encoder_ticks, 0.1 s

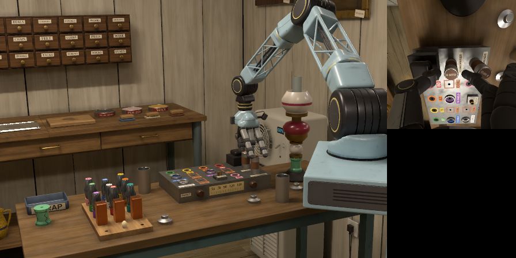R joints 69 53 25 84 -27 49 -163, 513 -623 136, -1 0 -100, -61 80 1, 48, tips 0 -36 176, 30 122 159, 0 34 178, -30 125 157. Torso joints 562. Base. Camera 44 1346 669, 33 -92 -21, -94 -33 -3
2837,2655,2328,3004,1739,2605,198,48,0,-36,176,30,122,159,0,34,178,-30,125,157,562,0,0,2048

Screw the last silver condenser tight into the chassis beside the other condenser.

2836,2655,2328,3002,1740,2606,200,46,0,-35,176,30,126,156,0,33,178,-30,125,156,562,0,0,2048
